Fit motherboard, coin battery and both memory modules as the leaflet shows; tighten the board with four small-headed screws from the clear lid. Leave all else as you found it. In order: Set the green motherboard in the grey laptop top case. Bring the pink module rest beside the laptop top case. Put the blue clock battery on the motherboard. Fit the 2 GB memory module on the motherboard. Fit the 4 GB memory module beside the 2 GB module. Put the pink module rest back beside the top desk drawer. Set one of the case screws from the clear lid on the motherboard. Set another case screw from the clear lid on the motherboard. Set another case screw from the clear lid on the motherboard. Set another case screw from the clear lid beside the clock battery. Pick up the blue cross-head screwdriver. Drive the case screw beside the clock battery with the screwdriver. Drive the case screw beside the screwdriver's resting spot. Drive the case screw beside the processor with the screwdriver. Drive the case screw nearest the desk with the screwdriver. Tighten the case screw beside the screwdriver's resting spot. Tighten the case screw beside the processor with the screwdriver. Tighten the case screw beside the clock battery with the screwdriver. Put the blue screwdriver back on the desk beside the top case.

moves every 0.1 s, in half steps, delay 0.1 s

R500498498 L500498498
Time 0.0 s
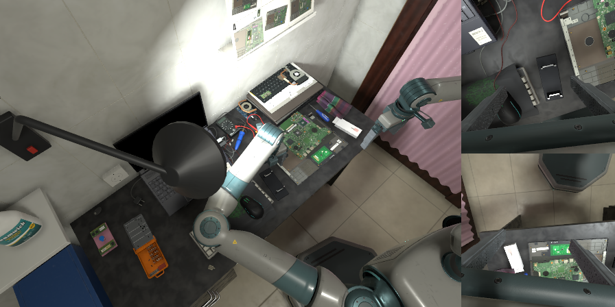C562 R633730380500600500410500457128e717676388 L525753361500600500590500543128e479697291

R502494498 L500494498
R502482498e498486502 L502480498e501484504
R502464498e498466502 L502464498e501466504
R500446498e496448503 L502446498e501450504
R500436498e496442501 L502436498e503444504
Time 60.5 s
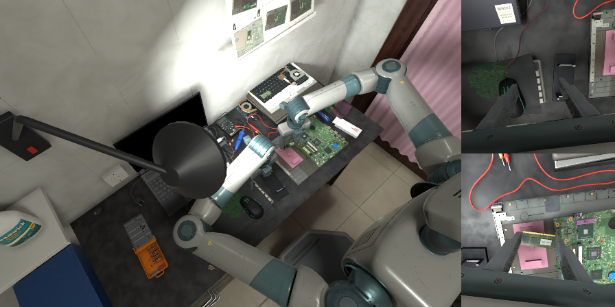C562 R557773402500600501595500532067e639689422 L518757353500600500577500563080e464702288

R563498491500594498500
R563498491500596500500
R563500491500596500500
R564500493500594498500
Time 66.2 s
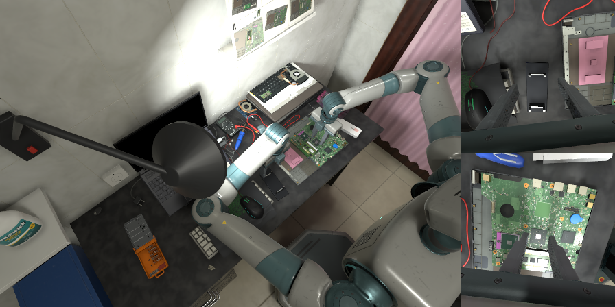C562 R591777410500600500561500421040e674691420 L534764369500600499577501563080e476706305

L544516543
L522508521
L509502507
L502500500
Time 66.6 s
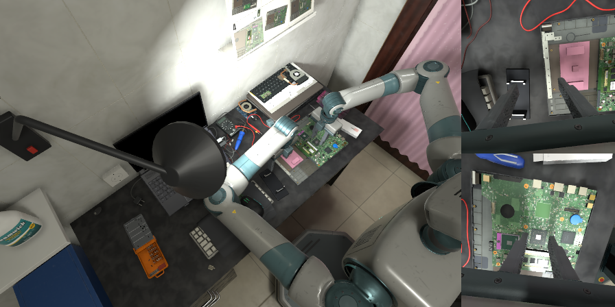C562 R591777410500600500561500421040e674691420 L541767377500600499577501563080e485708314

hold
hold
R500506498
R502514498
R502520498
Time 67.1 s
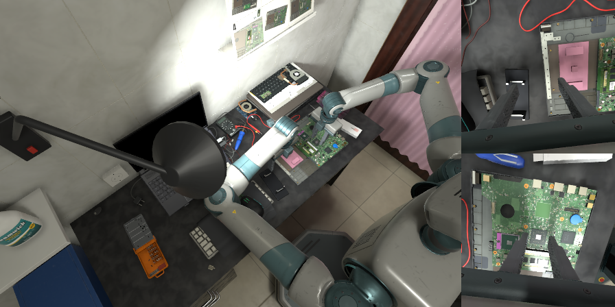C562 R591777410500600500561500421040e674691420 L541767377500600500577500563080e485708314

R502522498
R500518498
R500510498
hold
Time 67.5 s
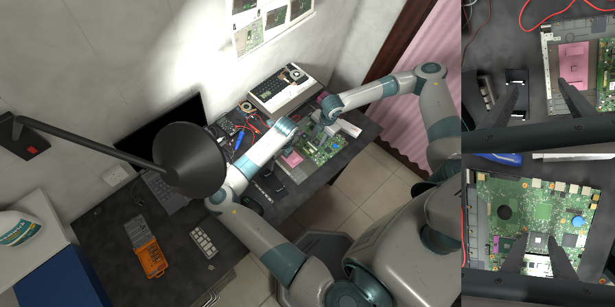C562 R592781410500600500561500421040e673693420 L541767377500600500577500563080e485708314

hold
R500500498500500500460
hold
hold
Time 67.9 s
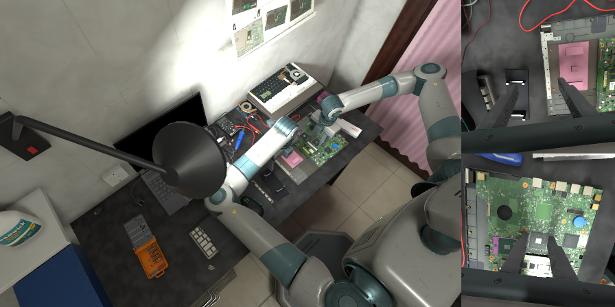C562 R592782410500600500561500421033e673693420 L541767377500600500577500563080e485708314

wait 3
R500496498
R500494498
R500494498500502500500
R502494500500504500500
R502496500
hold
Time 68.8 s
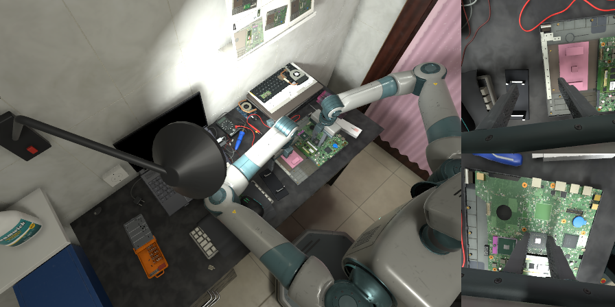C562 R592781410500600500561500421034e673693420 L541767377500600500577500563080e485708314

R500498498
R500498498502498500500
hold
hold
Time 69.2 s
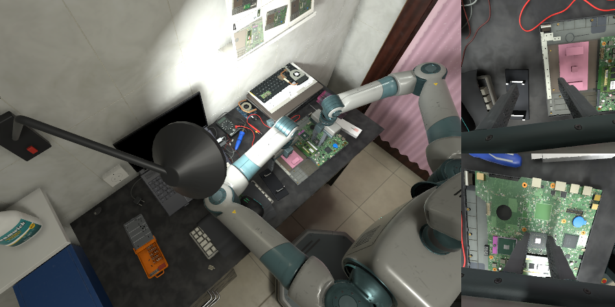C562 R592782410500600500561500420034e674693420 L541767377500600500577500563080e485708314

hold
R500496498500502500500
R499494496
hold
R499496496
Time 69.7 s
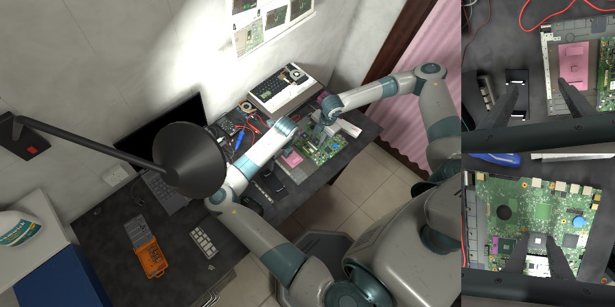C562 R592781410500600500560500420034e674693420 L541767377500600500577500563080e485708314

R500498498
R500498498502498500500
R500498498
hold
hold
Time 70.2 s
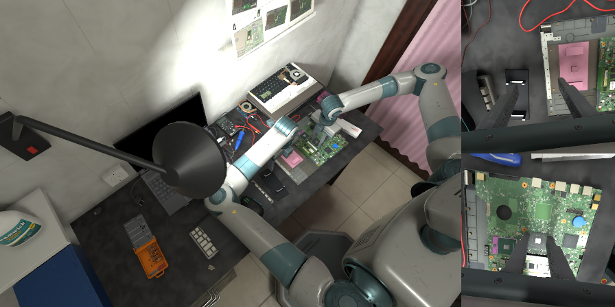C562 R592781410500600500561500420034e673694420 L541767377500600500577500563080e485708314

R502498498500500500510
R502498498500500500506
hold
R500498498
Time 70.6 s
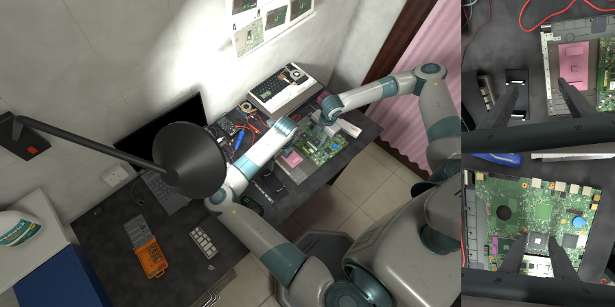C562 R592781410500600500561500420040e674694420 L541767377500600500577500563080e485708314

hold
hold
hold
R500498498500500500461
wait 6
R500496498502502502500
hold
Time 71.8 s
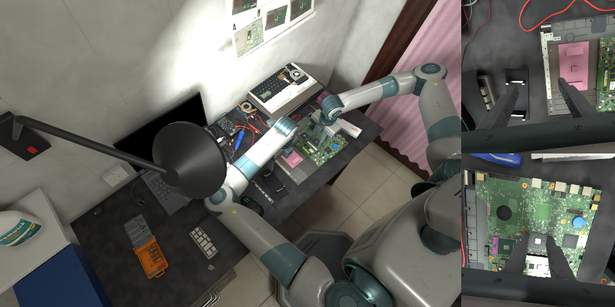C562 R592781410500600500561500420034e674694420 L541767377500600500577500563080e485708314

hold
R500498498500500500500
R500498498500498500500
hold
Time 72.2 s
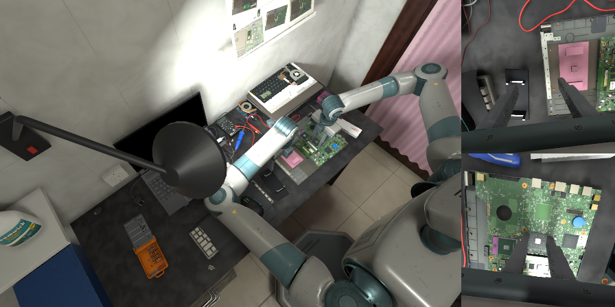C562 R592781410500600500560500420034e674694420 L541767377500600500577500563080e485708314

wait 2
R500496498
R502494500502502500500
hold
R500496498
